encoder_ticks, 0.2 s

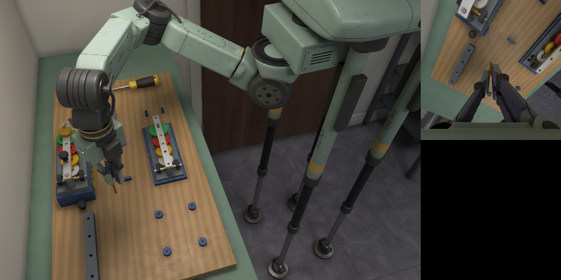R joints 34 114 -77 96 -65 98 125, 688 157 163, 1 0 -100, -86 -52 -1, 4. Torso joints 619. Base. Camera 634 658 791, -22 -63 -74, -95 33 1
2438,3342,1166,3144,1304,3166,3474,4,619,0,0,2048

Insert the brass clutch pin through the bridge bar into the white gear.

2529,3312,1240,3267,1319,3191,3310,0,618,0,0,2048
